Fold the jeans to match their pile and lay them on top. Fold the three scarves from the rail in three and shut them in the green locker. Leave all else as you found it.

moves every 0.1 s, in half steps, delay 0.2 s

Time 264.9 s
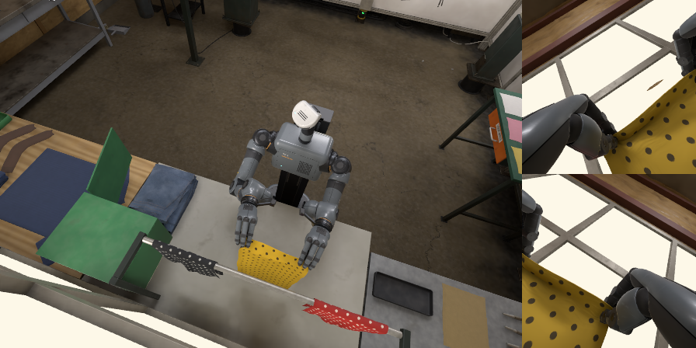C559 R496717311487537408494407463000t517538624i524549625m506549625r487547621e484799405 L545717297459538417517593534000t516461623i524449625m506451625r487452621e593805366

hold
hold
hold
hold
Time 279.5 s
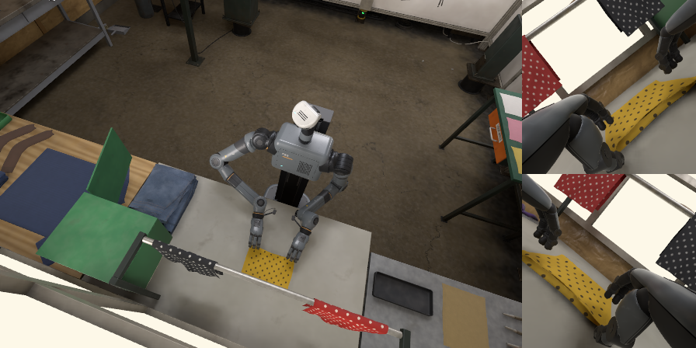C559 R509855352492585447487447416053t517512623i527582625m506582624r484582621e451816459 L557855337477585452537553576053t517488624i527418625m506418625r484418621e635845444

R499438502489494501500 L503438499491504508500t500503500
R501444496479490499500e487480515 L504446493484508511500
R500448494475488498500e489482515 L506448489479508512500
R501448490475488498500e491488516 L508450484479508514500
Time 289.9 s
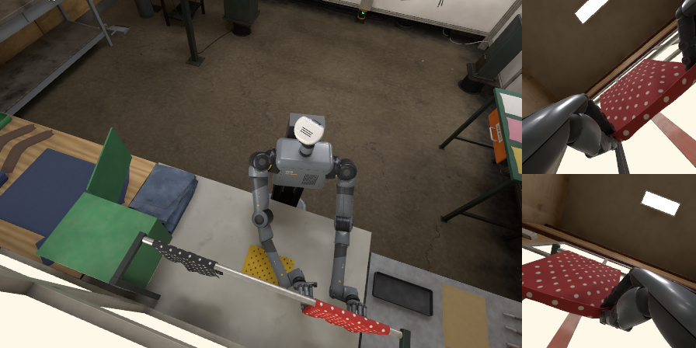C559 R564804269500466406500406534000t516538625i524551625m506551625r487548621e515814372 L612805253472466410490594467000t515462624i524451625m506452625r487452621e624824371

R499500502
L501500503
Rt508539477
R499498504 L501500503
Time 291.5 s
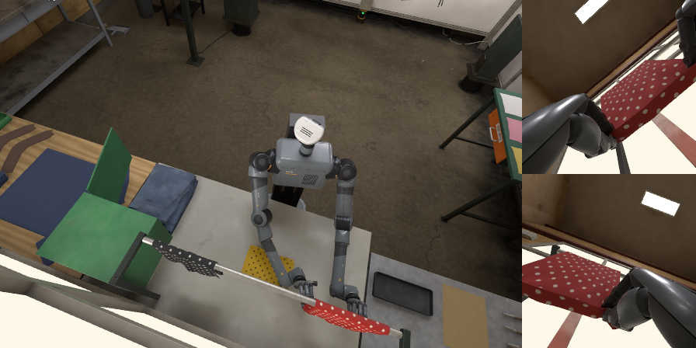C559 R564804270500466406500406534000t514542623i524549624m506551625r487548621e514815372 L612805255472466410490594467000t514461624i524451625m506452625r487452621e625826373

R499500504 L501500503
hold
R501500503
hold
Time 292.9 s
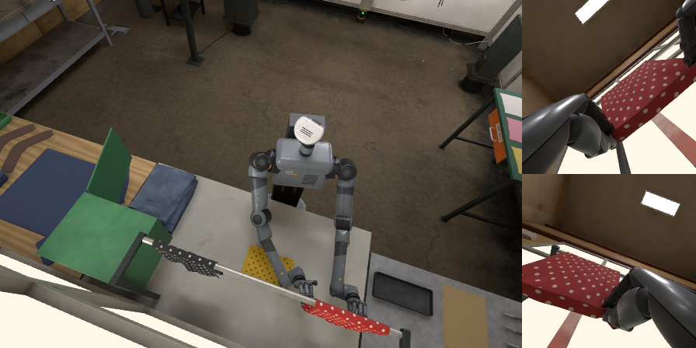C559 R564804271500466406500406534000t514542623i524549624m506551625r487548621e513816373 L612805255472466410490594467000t514461624i524451625m506452625r487452621e625827374

R506466532508494501500 L508462534509506497500
R506450544512492502500 L512444548512508496500t509459477
R510440547515488501500 L515432551512508496500
R508434545513488500500 L512428548512508496500
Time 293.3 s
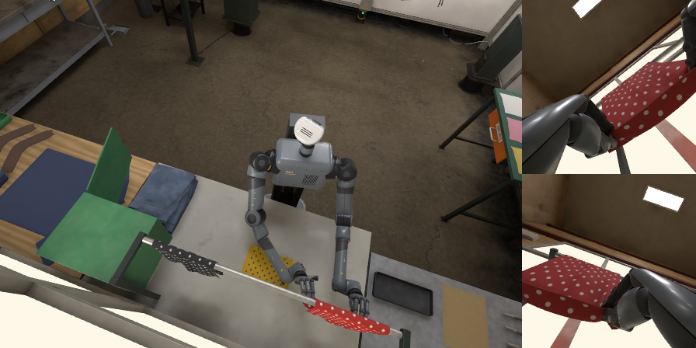C559 R565799275503470404499404530000t514542623i524549624m506551625r487548621e506819375 L613800260469471409491596473000t514461624i524451625m506452625r487452621e629832381

R505432537510490501500 L508428539512506496500
R501430530508490503500 L503426530508506496500
R498426527506492502500 L502422526505506497500
R498422525506492502500 L501422523504504499500
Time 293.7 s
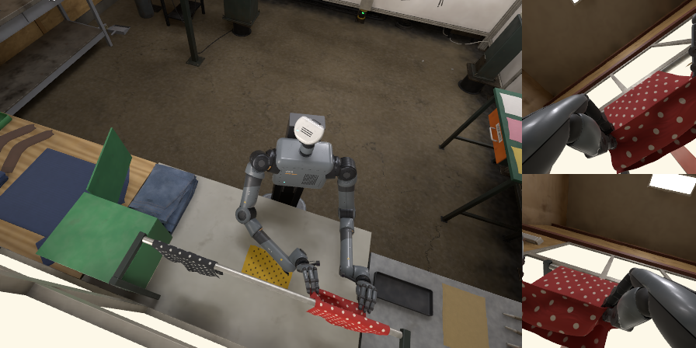C559 R568785284511480403498402520000t514542623i524549624m506551626r487548621e494821379 L615784270464481409493598483000t514461624i524451625m506451625r487452621e636838392

R498418525506492500500 L501420521504504499500
R497416522504492499500 L502418520505504497500
R496414520504492501500 L500416519505504497500
R494412519506492502500 L499416516505504497500
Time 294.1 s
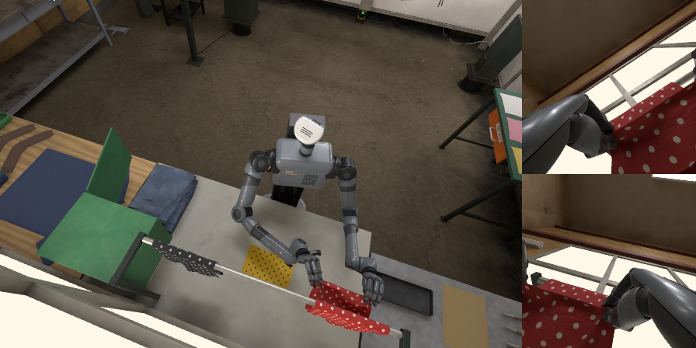C559 R568768290517485403498401515000t514542623i524549624m506551626r487548621e488820380 L615767275460485409494599487000t514461624i524451625m506451625r487452621e640837393

R492414518506492500500 L499416516505504497500
R492414516504492499500 L501418517505504497500
R494416517503494499500 L499418515
R495416515 L498420512
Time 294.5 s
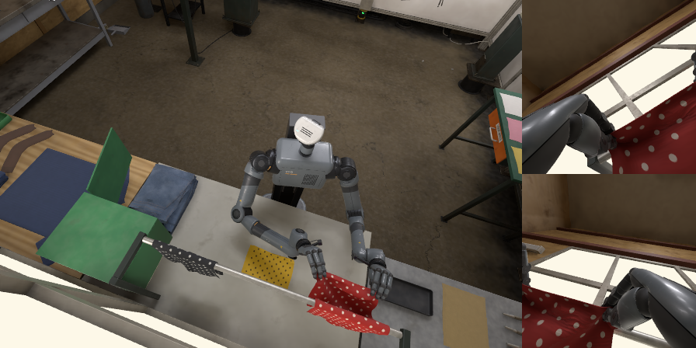C559 R567749294523490403498401510000t514542623i524549624m506551626r487548621e488819378 L614749279457490410495600491000t514461624i524451625m506451625r487452621e645832388

R494418513498502499500 L498418514
R492418512 L498418514497498501500
R491418514496502499500e509462473 L496418511496498501500
R491416514496502499500e507456473 L494420511496498501500
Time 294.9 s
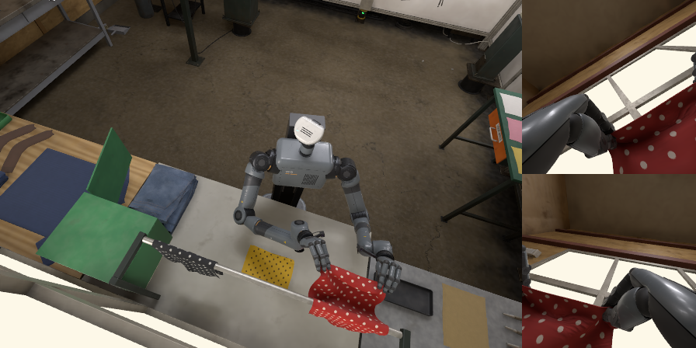C559 R566734297524490403498401510000t514542623i524549624m506551626r487548621e491815374 L614733282457491410496600492000t514461624i524451625m506451625r487452621e648826382

R492416512496502499500e509454472 L494418511
R492418512e509452473 L494418511497498501500
R491418510498502499500e508448475 L496418511497498501500
R492416510496502499500e510446476 L496418511496498501500
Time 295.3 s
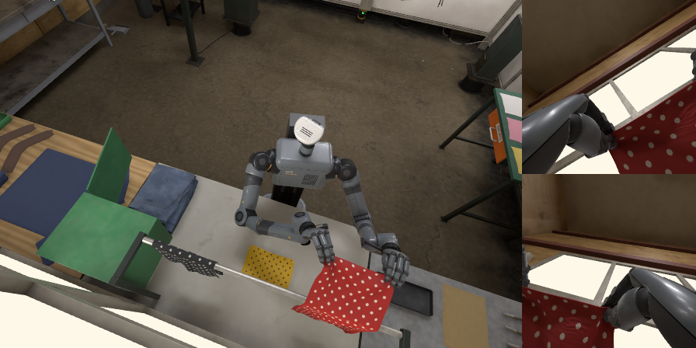C559 R565716300523487404498401512000t514542623i524549624m506551626r487548621e494806368 L612715285458489410495599490000t514461624i524451625m506451625r487452621e647818373

R492416512e509444478 L496418511496498501500
R492418512499502497500e511442480 L494418511497498503500
R492418512496504499500e512442483 L494418511
R488418511e509442486 L492418510497498501500
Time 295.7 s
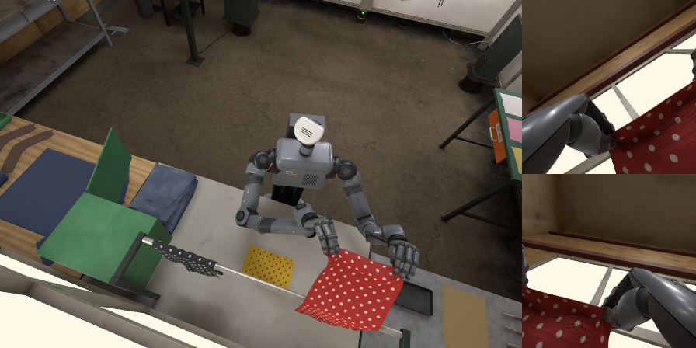C559 R564695302522485404497401515000t514542623i524549624m506551626r487548621e495794363 L611695288459486410494599487000t514461624i524451625m506451625r487452621e646807365

R490416511498502499500e508436488 L492418512496498501500
R490416511497502497500e509436490 L492418512496498501500
R492414512497502497500 L493414515
R493408515496502499500 L495408515497498501500
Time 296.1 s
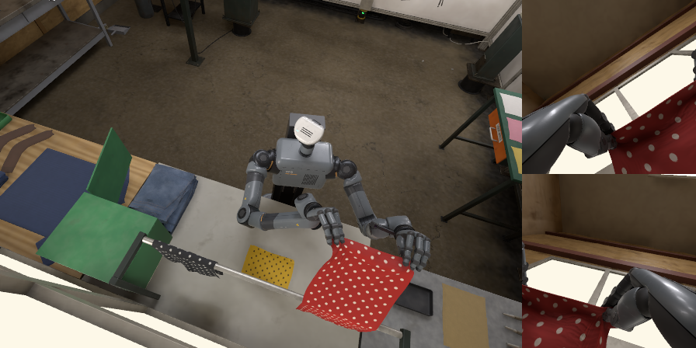C559 R562677305520483403497401517000t514542623i524549624m506551626r487548621e498781360 L610677291461483409493599485000t514461624i524451625m506451625r487452621e643794358

R495400515 L496402518496498501500
R494396517498502499500e517412506 L496396520496498501500
R492394516496504499500 L495394522496496501500
R492394516 L495394522
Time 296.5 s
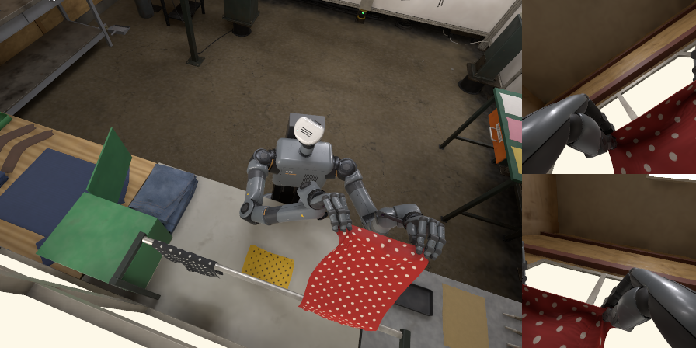C559 R561657308518481404497402519000t514542623i524549624m506551626r487548621e501766359 L609657294462481409493598483000t514461624i524451625m506451625r487452621e641777354

R492400516496502499500 L495402522497498501500
R493410515496502499500 L495412522495498503500
R494424513496502499500 L492426516495496503500
R491442510496502499500 L490442511
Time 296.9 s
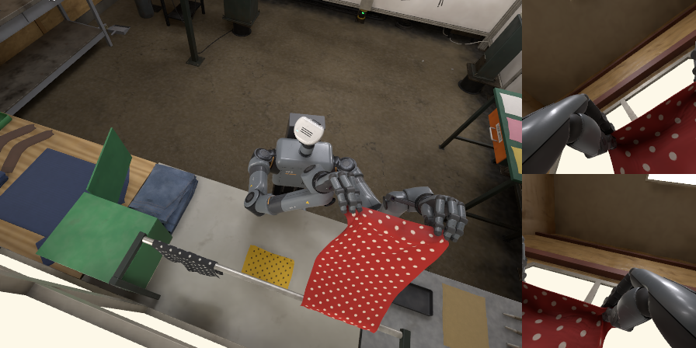C559 R559635311516478404497402522000t514542623i524549624m506551626r487548621e506748362 L608634299464479409492598481000t514461624i524451625m506452625r487452621e637757354

R487464506498502499500e502468513 L489464509
R488488504504502499500 L489488509502496501500
R485516499508502501500 L487518506507494498500
R484546497510502501500 L485546506509494497500
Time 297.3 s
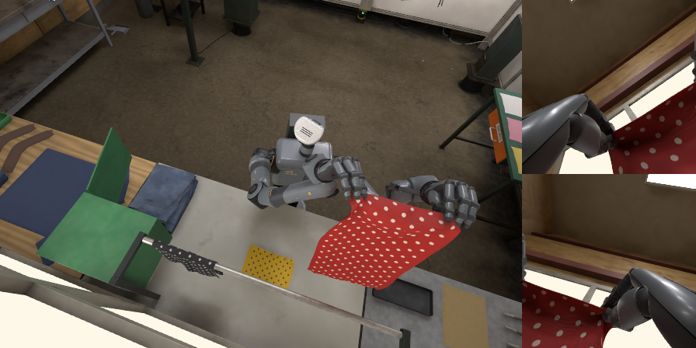C559 R557624313514477404497403523000t514542623i524549624m506551625r487548621e509738366 L606624301466478409492597479000t514461624i524451625m506452625r487452621e632745356

R483570494512500502500 L484572503512494496500
R480588489515500501500 L482588503514494496500
R478596489515500501500e457564484 L482596504514494496500
R480598489514500502500e451564490 L483598507515494494500
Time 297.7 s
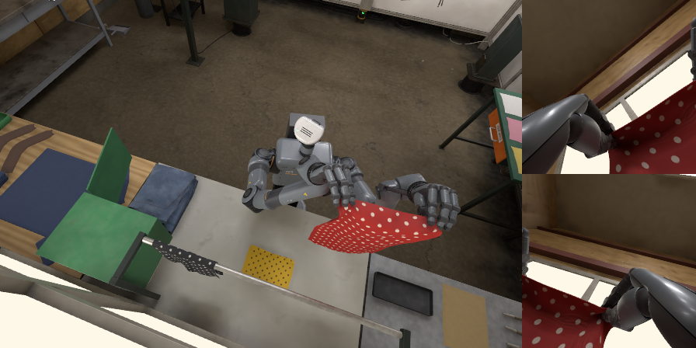C559 R554636313514485402498401515000t514542623i524549624m506551626r487548621e504744364 L603636303470486406495599487000t514461624i524451625m506452625r487452621e633752354

R480592489514502502500 L485594508515496494500
R482584490516502501500 L487586506514496496500
R485578489516500501500 L489578501514496496500
R486576485516500503500 L489576496516496495500e519538506
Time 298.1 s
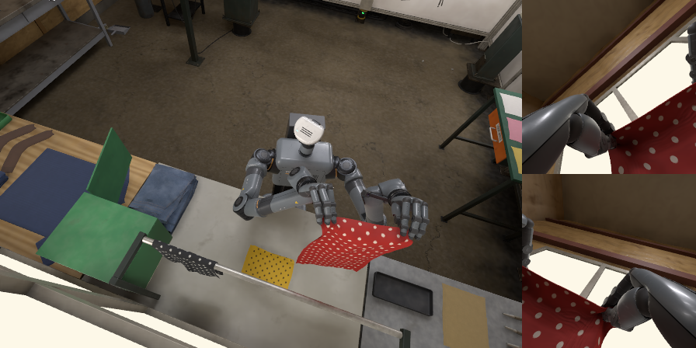C559 R550655310513494401499400506000t514542623i524549624m506552626r487548621e494758361 L599655304473495404498600495000t514460624i524451625m506451625r487452621e637768353

R485574482516500503500 L487574494516496495500
R483574482515500501500 L485574493514496496500
R481574481515502501500t509538478e474542508 L483574488514498496500
R482574479516502503500e471540511 L482574484516498497500
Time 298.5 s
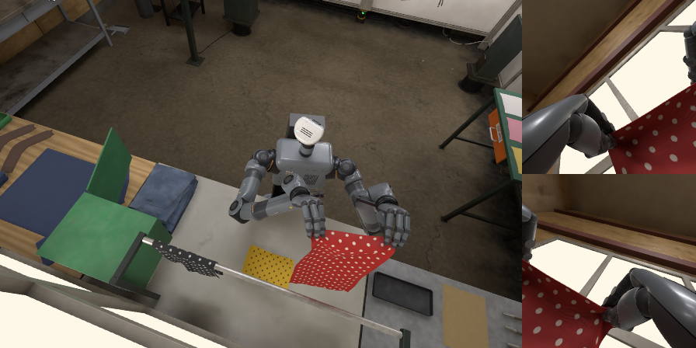C559 R546675307513507401501400493000t514543623i524549624m506552626r487548621e489769361 L596675303477508403501600508000t514460624i524451625m506451625r487452621e640778354

R482574477516500503500e473536512 L483574482516496497500t509459477
R483574475516500501500 L483574480516496497500
R483572473516500501500 L484574478516496497500
R484572472514500502500 L485574476516496497500
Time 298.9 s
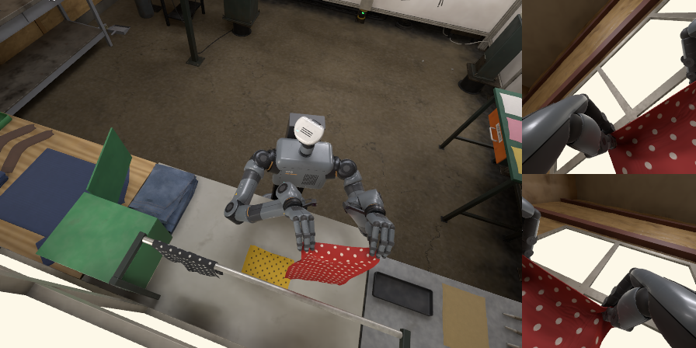C559 R543690303513517402503401483000t514543623i524549625m506552626r487548621e483779364 L593690300479518404503598517000t514460624i524451625m506451625r487452621e640788355

R486568472514500502500 L485568476514498496500
R487560475512500502500 L487560477511498497500
R489546482510500501500 L489546482509498497500
R492534487508500501500 L494534487507498498500
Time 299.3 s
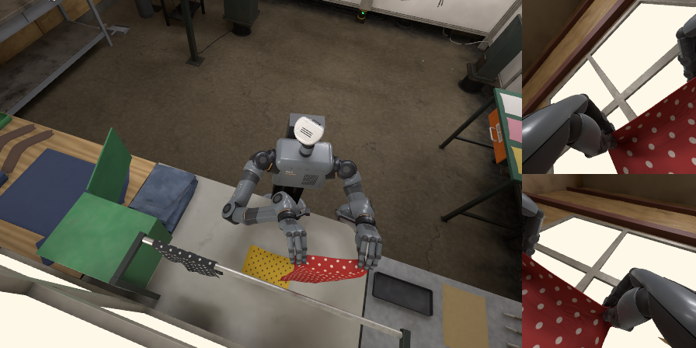C559 R539708296512529405504404471000t514543623i524549625m506552626r487548621e480788367 L589708294482530406505595529000t514460624i524450625m506451625r487452621e640796357

R496520492 L496520492504498499500
R499508497502500501500 L499508497
hold
hold
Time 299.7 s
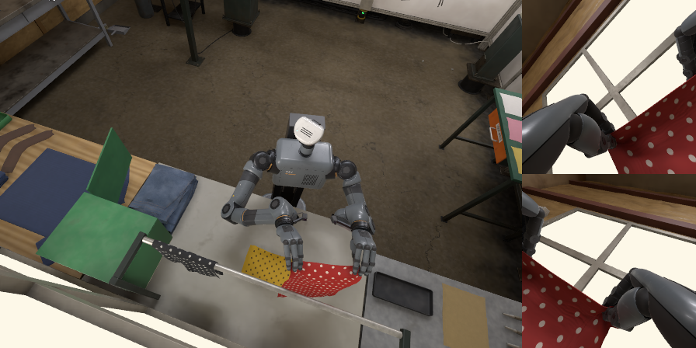C559 R538715293512533407504406467000t514543623i524549625m506552626r487548621e478792368 L587715291484534407506594534000t514460624i524450625m506451625r487452621e639799359

hold
hold
hold
hold
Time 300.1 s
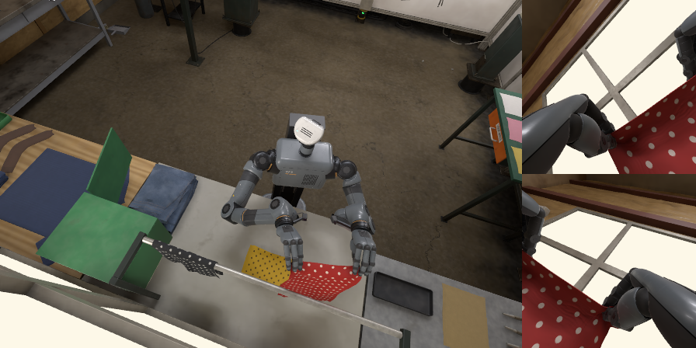C559 R538715293512534407504406466000t514543623i524549625m506552626r487548621e478792368 L588715291484534407506594534000t514460624i524450625m506451625r487452621e639799359

hold
hold
hold
hold
